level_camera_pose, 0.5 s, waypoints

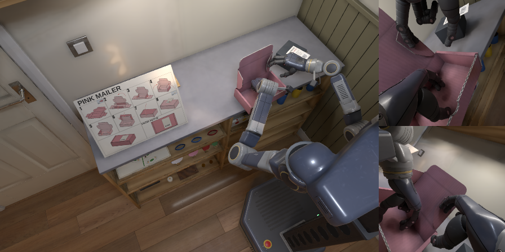R 378 1006 836, -51 82 26, -72 -57 38, 65, tips 15 8 124, 26 90 125, 6 86 125, -10 40 66, -21 39 60. L 309 1104 763, 0 100 0, -8 0 -100, 47, tips 12 -13 124, 23 -77 125, 6 -74 123, -10 -40 63, -21 -39 56. Base. Camera 1961, -4 88 47, 100 4 0
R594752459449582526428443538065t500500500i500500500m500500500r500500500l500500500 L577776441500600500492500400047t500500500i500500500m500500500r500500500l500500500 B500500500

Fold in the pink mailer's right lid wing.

R604750444471594518419466548065i498497501m500501500 L577779441500600500493500400054t503500500i501494501m500491502r500500496l500499496
